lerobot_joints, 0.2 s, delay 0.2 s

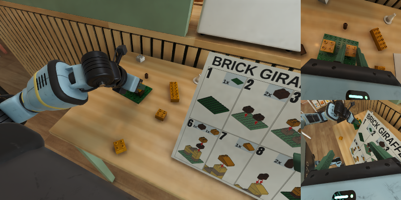R joints 87 38 -14 137 -82 90 8, 382 -114 275, 20 79 -57, 97 -25 -1, 110. L joints 69 50 -37 124 -139 78 43, 560 245 47, 64 -16 -75, -17 -98 7, 31. Torso joints 319. Base. Camera 211 32 436, 59 27 -76, 42 -91 0
{"right_j1.pos": 86.9, "right_j2.pos": 37.8, "right_j3.pos": -14.4, "right_j4.pos": 137.2, "right_j5.pos": -81.9, "right_j6.pos": 90.1, "right_j7.pos": 8.5, "right_grip.pos": 100, "left_j1.pos": 68.9, "left_j2.pos": 50.1, "left_j3.pos": -37.2, "left_j4.pos": 123.6, "left_j5.pos": -139.2, "left_j6.pos": 78.2, "left_j7.pos": 42.9, "left_grip.pos": 28, "t1.pos": 319.3, "forward.pos": 0.0, "left.pos": 0.0, "turn_left.pos": 0.0}

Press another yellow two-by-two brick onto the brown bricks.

{"right_j1.pos": 86.9, "right_j2.pos": 37.8, "right_j3.pos": -14.4, "right_j4.pos": 137.1, "right_j5.pos": -81.9, "right_j6.pos": 90.1, "right_j7.pos": 8.5, "right_grip.pos": 100, "left_j1.pos": 70.9, "left_j2.pos": 48.1, "left_j3.pos": -41.0, "left_j4.pos": 125.0, "left_j5.pos": -145.7, "left_j6.pos": 84.1, "left_j7.pos": 42.6, "left_grip.pos": 0, "t1.pos": 319.3, "forward.pos": 0.2, "left.pos": 0.2, "turn_left.pos": 0.0}
